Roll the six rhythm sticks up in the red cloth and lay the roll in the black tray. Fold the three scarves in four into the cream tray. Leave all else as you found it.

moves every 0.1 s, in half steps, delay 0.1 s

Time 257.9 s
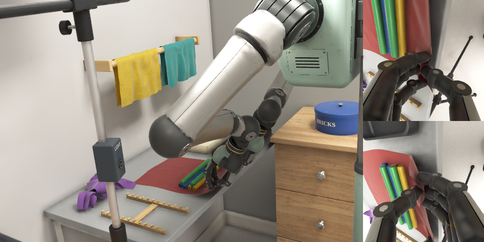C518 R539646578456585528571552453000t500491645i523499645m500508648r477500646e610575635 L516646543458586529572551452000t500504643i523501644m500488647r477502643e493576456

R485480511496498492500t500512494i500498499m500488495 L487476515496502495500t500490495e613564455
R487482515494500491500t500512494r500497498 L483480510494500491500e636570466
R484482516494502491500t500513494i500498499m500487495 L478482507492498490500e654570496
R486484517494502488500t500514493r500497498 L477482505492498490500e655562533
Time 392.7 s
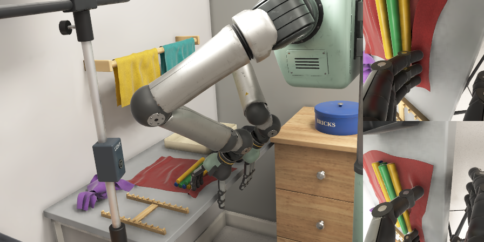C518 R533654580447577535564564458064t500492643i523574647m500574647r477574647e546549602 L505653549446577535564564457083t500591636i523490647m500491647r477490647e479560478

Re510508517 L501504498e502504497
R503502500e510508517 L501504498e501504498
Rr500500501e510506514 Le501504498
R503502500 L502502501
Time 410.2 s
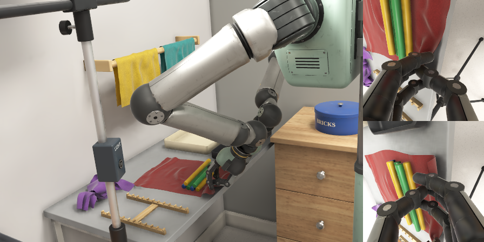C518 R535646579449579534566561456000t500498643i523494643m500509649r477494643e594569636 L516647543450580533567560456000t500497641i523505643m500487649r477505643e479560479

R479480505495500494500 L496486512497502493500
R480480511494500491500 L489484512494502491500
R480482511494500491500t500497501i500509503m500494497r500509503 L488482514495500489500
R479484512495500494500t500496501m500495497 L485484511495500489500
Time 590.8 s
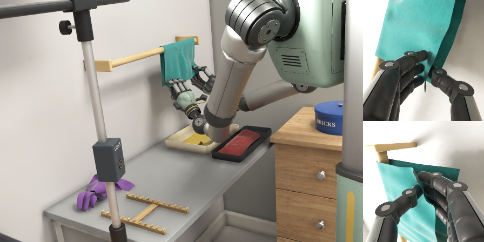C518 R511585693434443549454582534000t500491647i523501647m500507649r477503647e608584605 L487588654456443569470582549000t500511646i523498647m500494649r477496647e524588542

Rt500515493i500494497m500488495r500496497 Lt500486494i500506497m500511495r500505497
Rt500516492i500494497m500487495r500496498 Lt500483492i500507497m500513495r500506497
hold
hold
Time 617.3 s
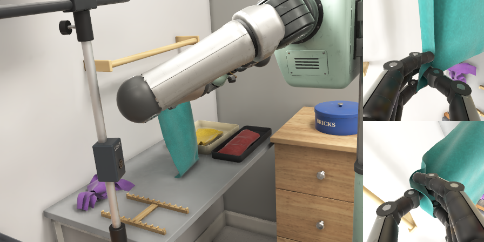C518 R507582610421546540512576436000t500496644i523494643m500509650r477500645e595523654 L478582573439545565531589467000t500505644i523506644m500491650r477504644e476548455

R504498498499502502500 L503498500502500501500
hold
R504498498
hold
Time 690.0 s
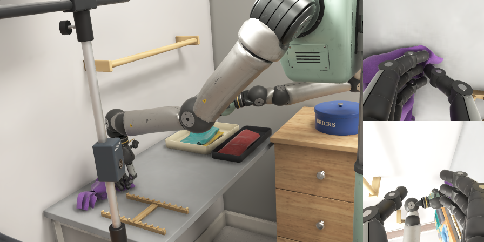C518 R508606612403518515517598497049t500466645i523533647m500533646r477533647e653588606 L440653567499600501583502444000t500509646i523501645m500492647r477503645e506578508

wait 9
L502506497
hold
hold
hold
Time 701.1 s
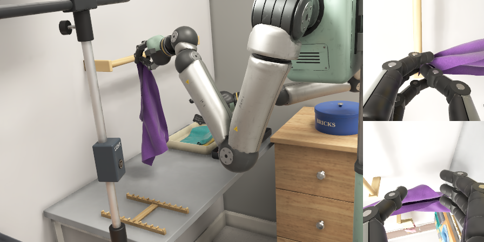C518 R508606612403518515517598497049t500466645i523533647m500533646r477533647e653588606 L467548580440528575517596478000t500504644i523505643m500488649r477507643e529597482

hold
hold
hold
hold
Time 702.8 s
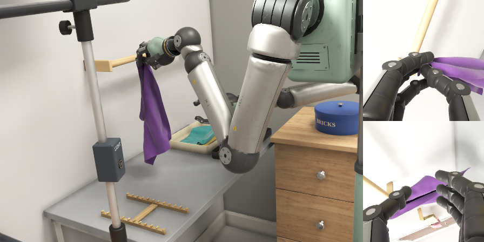C518 R510606606402514513508593464036t500473645i523526647m500527646r477527647e657589599 L468548581438527574546588507000t500504644i523505643m500488649r477507643e529597481

R509500484475502507500 L504500501518490478500
R506500485477502505500 L504500501517490480500
R504498483478502507500 L501500498517490480500
R504500483478502507500 L501500498518490481500
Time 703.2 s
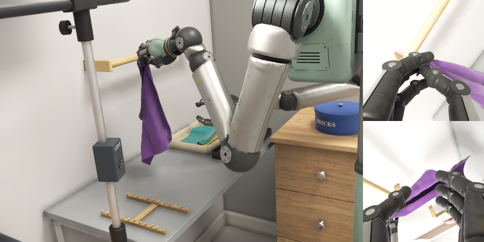C518 R512606603402512513503585447036t500472645i523526647m500526646r477526647e658590595 L469548582437527573559578521000t500503643i523505643m500488649r477507643e530598483

R504500483477502505500 L503498500518490481500
R504498483477502505500 L504498501517490480500
R504498483477502505500 L504498501518492478500
R503500482477502505500 L503500500519492479500
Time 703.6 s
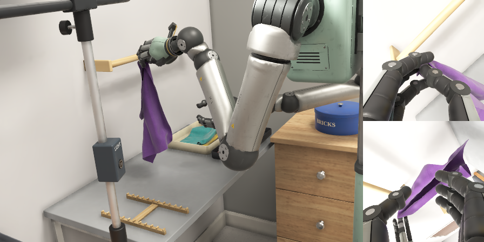C518 R512606599401510513498574433036t500472645i523526647m500526646r477526647e659591591 L469548582436527572568564536000t500503643i523505643m500488649r477507643e529597485

R504498481478502507500 L503500500518490481500
R501498481478500507500 L503498500518490481500
R499500480477500505500 L502500501518490481500
R499500480477500505500 L502500501519490479500
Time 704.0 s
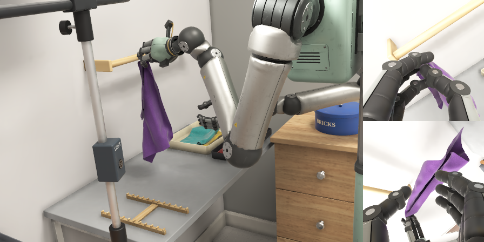C518 R513606595401507512494559420036t500472645i523526647m500526646r477526647e659592586 L469548582435527571574545550000t500503643i523505643m500488649r477507643e534597490

R499498480477500505500 L503498500518490481500e515500518
R498498482477500505500 L503498500518492481500
R498500482478500507500 L503498500518492481500
R497498480478500507500 L503500500518490481500
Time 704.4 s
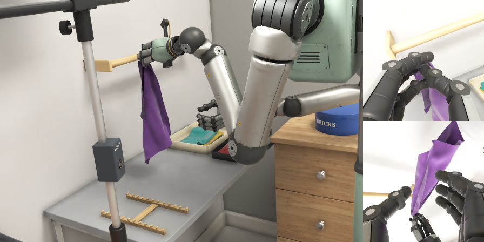C518 R512606592401506512492545411036t500472645i523526647m500526646r477526647e659592583 L470548583435527571576528559000t500503643i523505643m500488649r477507643e537597493

R497498480477500505500 L502500501518490481500
R497500480477500505500 L502500501519490479500
R498500479477500505500 L503498500519490479500e512496521
R498498479477500505500 L503498500518492481500e493496510
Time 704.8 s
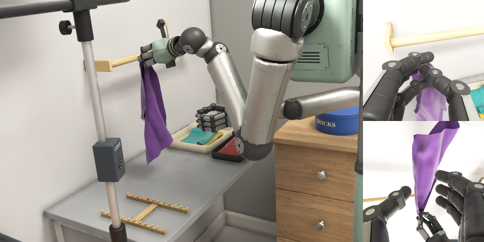C518 R511606588401503511490529405036t500472645i523526647m500526646r477526647e658593579 L470549584434527570574508567000t500503643i523505643m500488649r477507643e542597498

R497498480477500505500 L502498501518492481500e486498502
R497500480477502505500 L502498501518490481500e494496508
R497500480479502505500 L502498501518490481500e494496508
R499498484482500505500 L503498500514492483500e489498502
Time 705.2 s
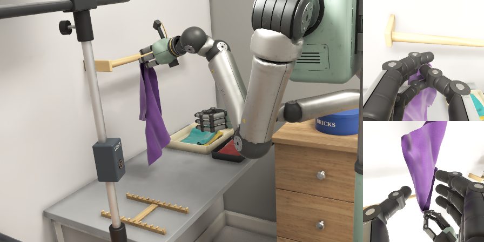C518 R510606583401501512488508401036t500472645i523526647m500526646r477526647e657594573 L470549584433527569568485572000t500503643i523505643m500488649r477507643e541596500

R500498490488500504500 L501498498511496488500e488498499
R499498494493500503500
hold
hold
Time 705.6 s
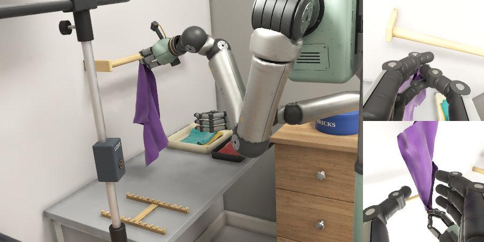C518 R510606582401500512488500401036t500472645i523526647m500526646r477526647e656595572 L470549584433527569564475573000t500503643i523505643m500488649r477507643e539596500

hold
hold
hold
hold
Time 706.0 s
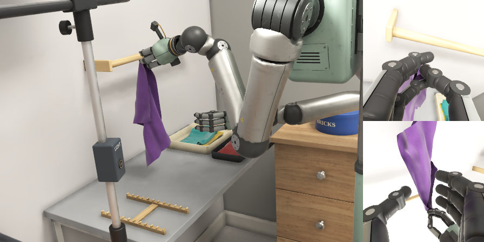C518 R510606582401500512488500401036t500472645i523526647m500526646r477526647e656595572 L470549584433527569564476573000t500503643i523505643m500488649r477507643e539596500

hold
hold
hold
hold
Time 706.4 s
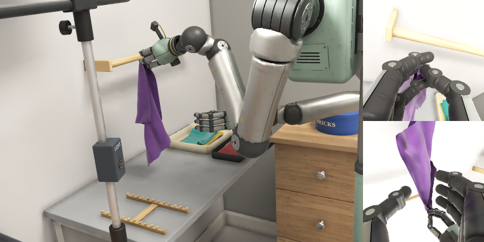C518 R510606582401500512488500401036t500472645i523526647m500526646r477526647e656595572 L470549584433527569564476573000t500503643i523505643m500488649r477507643e539596500

hold
hold
hold
hold
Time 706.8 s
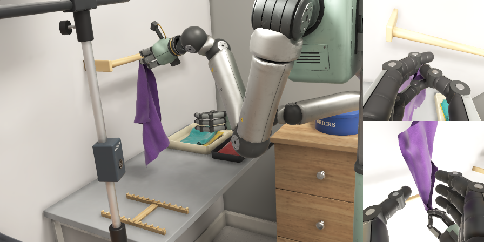C518 R510606582401500512488500401036t500472645i523526647m500526646r477526647e656595572 L470549584433527569564476573000t500503643i523505643m500488649r477507643e539596500

hold
hold
hold
hold
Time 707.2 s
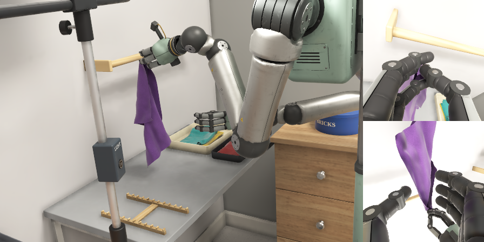C518 R510606582401500512488500401036t500472645i523526647m500526646r477526647e656595572 L470549584433527569564476573000t500503643i523505643m500488649r477507643e539596500

hold
hold
hold
hold
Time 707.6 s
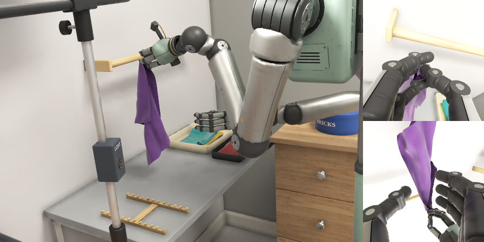C518 R510606582401500512488500401036t500472645i523526647m500526646r477526647e656595572 L470549584433527569564476573000t500503643i523505643m500488649r477507643e539596500

hold
hold
hold
hold
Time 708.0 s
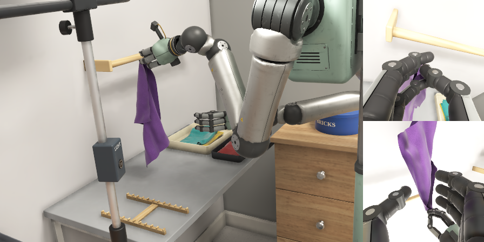C518 R510606582401500512488500401036t500472645i523526647m500526646r477526647e656595572 L470549584433527569564476573000t500503643i523505643m500488649r477507643e539596500

hold
hold
hold
hold
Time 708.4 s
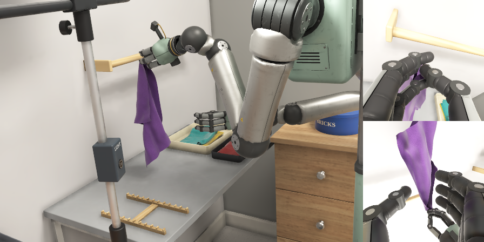C518 R510606582401500512488500401036t500472645i523526647m500526646r477526647e656595572 L470549584433527569564476573000t500503643i523505643m500488649r477507643e539596500

hold
hold
hold
hold
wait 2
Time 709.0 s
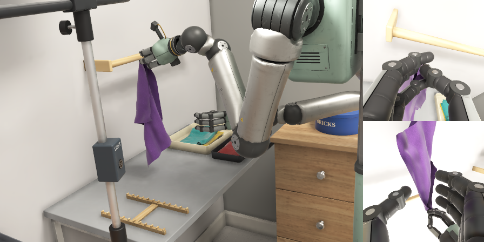C518 R510606582401500512488500401036t500472645i523526647m500526646r477526647e656595572 L470549584433527569564476573000t500503643i523505643m500488649r477507643e539596500

hold
hold
hold
hold
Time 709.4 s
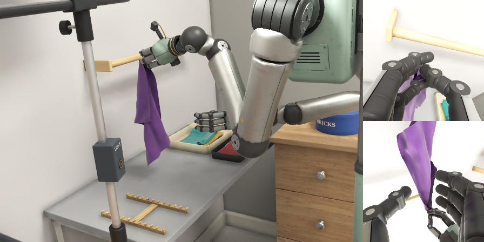C518 R510606582401500512488500401036t500472645i523526647m500526646r477526647e656595572 L470549584433527569564476573000t500503643i523505643m500488649r477507643e539596500

hold
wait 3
Re498500513
Re498500530
R500498497t500501500i500498500m500499500r500499500e497500539
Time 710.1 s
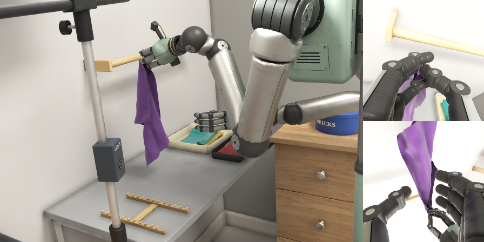C518 R510606582401500512488500401036t500472645i523526647m500526646r477526647e656594573 L470549584433527569564476573000t500503643i523505643m500488649r477507643e539596500

R495498494502502501500t500505500i500495500m500495500r500495500e491502520
R487494491500504503500
R479492485500506503500t500501500i500499500m500499500r500499500
R471492479502508504500t500506498i500497499m500497499r500497499
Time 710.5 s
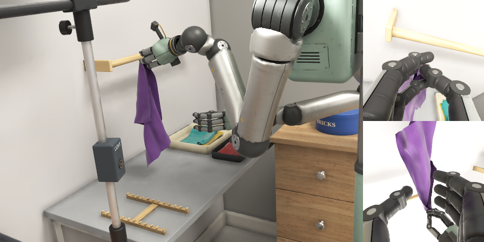C518 R508605581401499513487500401030t500475645i523522647m500523646r477523647e654595576 L470549585433528569564476573000t500503643i523505643m500488649r477507643e540596500

R466490479501510506500t500501500i500499500m500501500r500500501
R466488479501510506500t500505499i500497500m500498500r500498500
R466488479501510506500t500507498i500496499m500496499r500496499
R468490480501510506500t500499501i500501500m500499500r500499500
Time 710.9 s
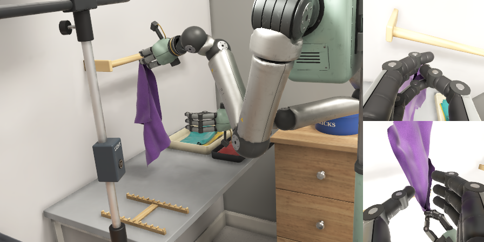C518 R501604577402495520480501402026t500478644i523520646m500522646r477522647e647598569 L470549584433528569564476573000t500503643i523505643m500488649r477507643e540596500

R467490481501510506500r500501500
R467490481503510507500m500501501
R464490485503510507500
R465488487501510506500t500499500
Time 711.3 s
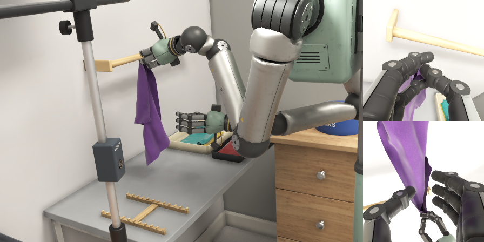C518 R494602573404490527473501404025t500478645i523521646m500521646r477521646e638600561 L470549584433527569564476573000t500503643i523505643m500488649r477507643e540596500

R465488490503510507500
R464490492501510508500
R472492495501508506500
R480492498502504504500
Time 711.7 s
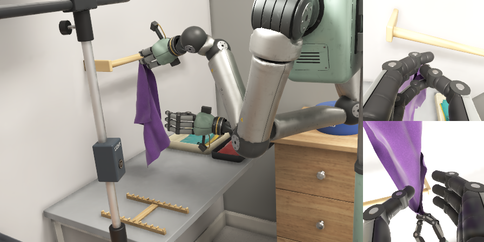C518 R485600571407485534465500406026t500477645i523521646m500521647r477521646e627600554 L470549584433527569564476573000t500503643i523505643m500488649r477507643e540596500

R490494498
R498498499
R503498500500502500500
hold
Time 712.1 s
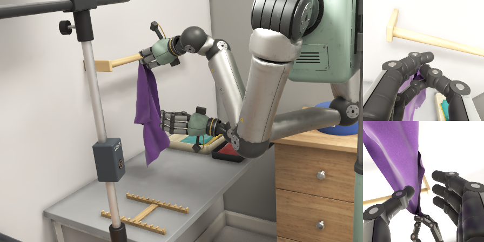C518 R482599571408483536464500407026t500477645i523521646m500521647r477521646e623600553 L470549584433527569564476573000t500503643i523505643m500488649r477507643e540596500

hold
hold
Re494506525
R501498498e487510557
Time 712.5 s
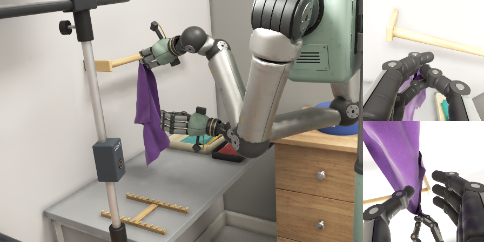C518 R482599571409483537463500407026t500477645i523521646m500521647r477521646e623600553 L470549584433527569564475573000t500503643i523505643m500488649r477507643e540596500

Re480510569
Re476506569
Re472502568
R502498497e467498567 L504498498
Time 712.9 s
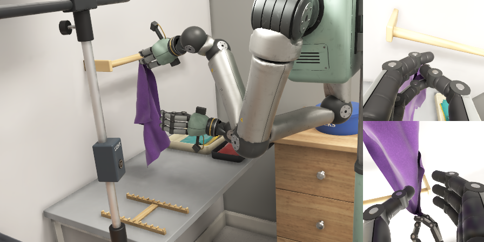C518 R482599571408483536463500407026t500477645i523521646m500521647r477521646e619602566 L470549584433528569564476573000t500503643i523505643m500488649r477507643e539596500

R502498497499498502500e464496565
R501498498e460492560
R501498498e455488557
Re451486551
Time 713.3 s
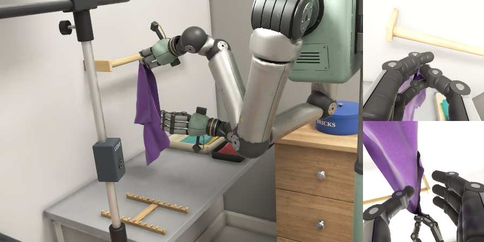C518 R482599571408482536464500407026t500477645i523521646m500521647r477521646e610600583 L470549584433527569564476573000t500503643i523505643m500488649r477507643e540596500

Re448482549
R500498497e449480545
R495496497500502500500e463488518
R490496498500506500500e479498488
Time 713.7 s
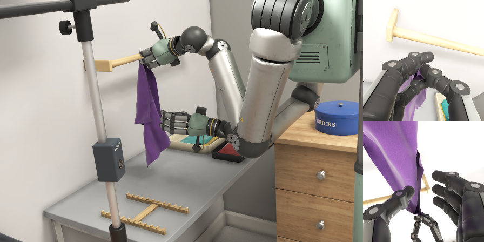C518 R482599571408483536463500407026t500477645i523521646m500521647r477521646e602597591 L470549584433528569564476573000t500503643i523505643m500488649r477507643e540596500

R481496496500508497500e481502467
R476498495498512496500e474500460
R471496496498512496500e467498457
R469496495500512497500
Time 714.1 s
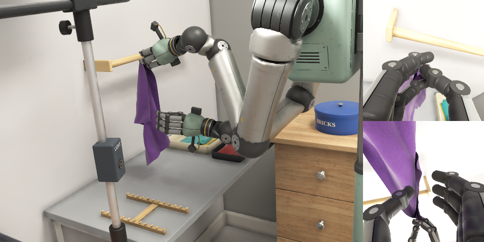C518 R478599571411484542458500409026t500477645i523521646m500521647r477521646e597597586 L470549584433527569564476573000t500503643i523505643m500488649r477507643e540596500

R474498499500510497500
R479498502498508499500
R484498506498506499500
R484496506500506500500
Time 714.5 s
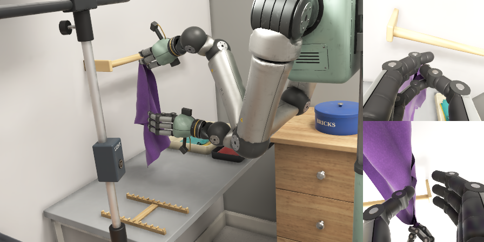C518 R472599571414486549451500413026t500477645i523521646m500521647r477521646e591596578 L470549584433528569564475573000t500503643i523505643m500488649r477507643e540596500

R485498507
R487498505500502500500
R488498506500502500500
R489498505e480492503
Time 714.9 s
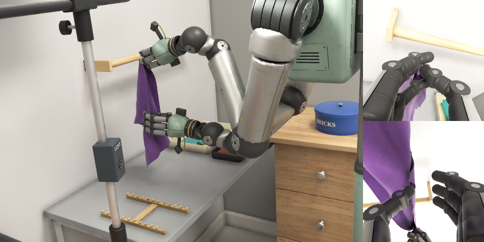C518 R468598573415486551448500415026t500477645i523521646m500521647r477521646e586594575 L470549584433527569564475573000t500503643i523505643m500488649r477507643e540596500

R489498505e483492507
R491498506e488494504
R494498505e489494505
R496498502e488494506
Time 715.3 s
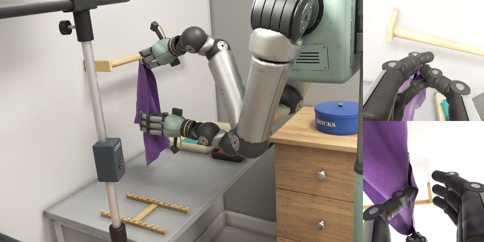C518 R465598574416486552448500415026t500477645i523521646m500521647r477521646e584593576 L470549584433527569564476573000t500503643i523505643m500488649r477507643e540596500

R499498502
hold
hold
hold
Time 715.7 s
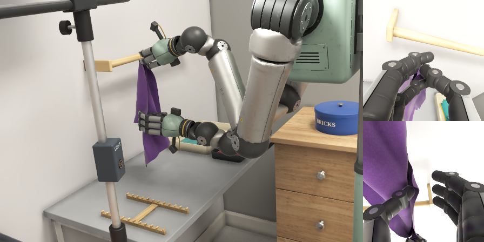C518 R464598575416486552448500415026t500477645i523521646m500521647r477521646e583592577 L470549584433527569564475573000t500503643i523505643m500488649r477507643e540596500

hold
hold
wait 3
R501498498
R500498497
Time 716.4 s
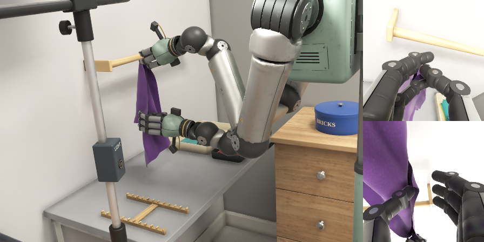C518 R464598575416486552448500415026t500477645i523521646m500521647r477521646e583592577 L470549584433527569564475573000t500503643i523505643m500488649r477507643e540596500

R499498494
R497498493e486494500
R497500493e483490503
R496498495e484492501
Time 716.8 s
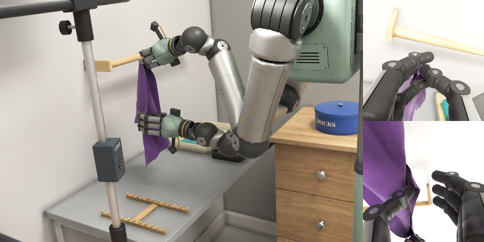C518 R464599574416486552448500415026t500477645i523521646m500521647r477521646e580591577 L470549584433527569564476573000t500503643i523505643m500488649r477507643e540596500

R495498497e486492500
R495498497e486492502
R496498499e486492502
R494498501e486492502
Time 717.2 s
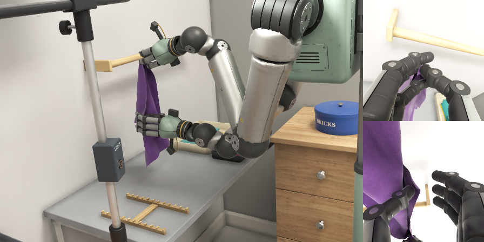C518 R462599573416486552448500415026t500477645i523521646m500521647r477521646e578590577 L470549584433527569564475573000t500503643i523505643m500488649r477507643e540596500

R496500502
R499500502
R500498500
hold
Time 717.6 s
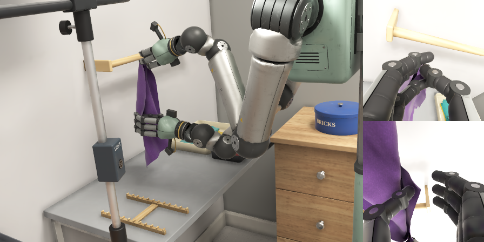C518 R461599573416486552448500415026t500477645i523521646m500521647r477521646e577589577 L470549584433527569564475573000t500503643i523505643m500488649r477507643e540596500

hold
hold
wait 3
R503498502t500501500i500499500m500498500r500499500
R504498505t500505500i500496500m500495500r500496500e507504500
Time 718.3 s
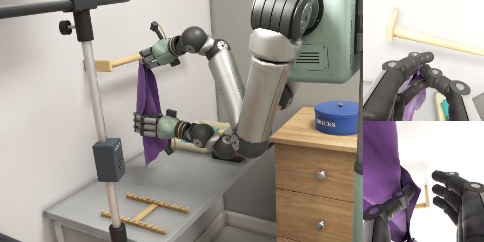C518 R461599573416486552448500415026t500477645i523521646m500521647r477521646e576589577 L470549584433527569564475573000t500503643i523505643m500488649r477507643e540596500

R505498506m500495500r500495500e511506498
R507498505t500505500i500496500m500495500e511506498
R507498505t500505500i500496500m500495500r500495500e510506500
R505498503t500505500i500496500m500495500r500495500e508506499
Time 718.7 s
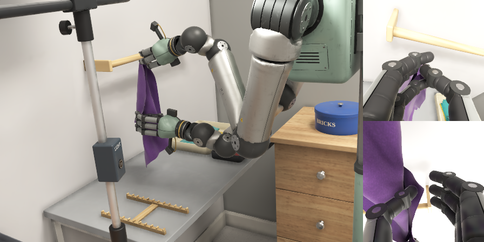C518 R461599575416486552448500415015t500482645i523517646m500515647r477517646e578590577 L470549584433527569564475573000t500503643i523505643m500488649r477507643e540596500

R504498505t500505500i500496500m500495500r500495500
R504498505t500505500i500496500m500495500r500495500
R505498506t500505500i500495500m500495500r500495500
Rt500505500m500494500r500495500e508504499
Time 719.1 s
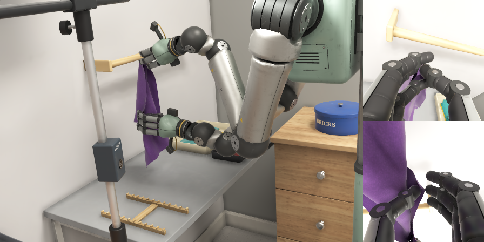C518 R462599576416486552448500415003t500488645i523512646m500509647r477510647e580591578 L470549584433527569564475573000t500503643i523505643m500488649r477507643e540596500

R503498502t500505500i500495500m500494500r500495500
Rt500505500i500495500m500494500r500495500
Rt500506499i500495500m500493499r500495500
Rt500502499i500495500m500496498r500495500
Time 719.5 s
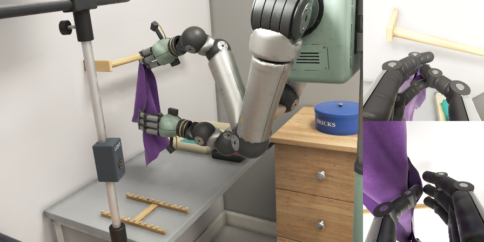C518 R462599576416486552448500415000t500490646i523506647m500507649r477505647e581592577 L470549584433527569564475573000t500503643i523505643m500488649r477507643e540596500

Ri500495500r500495500
Rt500504499i500497500m500495498r500499500
Rt500509496i500499498m500492497r500498498
Rt500515493i500497497m500489495r500496497
Rt500518491i500495497m500486495r500494497
